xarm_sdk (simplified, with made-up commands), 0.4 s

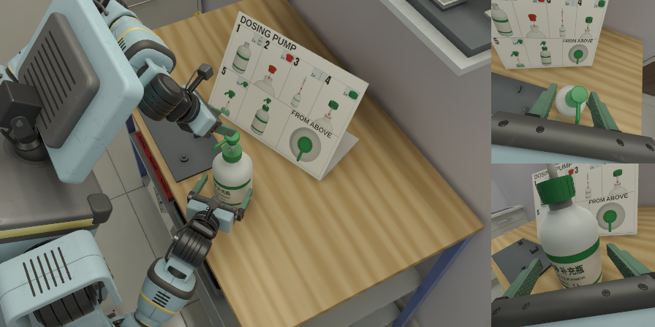R 488 -75 97, 74 64 -21, 65 -76 0, 110. L 506 -33 294, 64 3 -77, 6 -100 1, 54. Camera 185 -723 1210, 28 50 -82, 88 -48 0
right.set_servo_cartesian([488.5, -74.9, 96.8, -179.6, -77.9, 40.2])
right.set_gripper_position(847)
left.set_servo_cartesian([506.3, -33.4, 294.0, 179.3, -40.0, 4.2])
left.set_gripper_position(421)

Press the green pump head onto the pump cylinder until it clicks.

right.set_servo_cartesian([477.6, -135.2, 113.7, -178.8, -75.5, 35.1])
right.set_gripper_position(850)
left.set_servo_cartesian([504.8, 63.7, 340.3, 179.6, -50.5, -19.0])
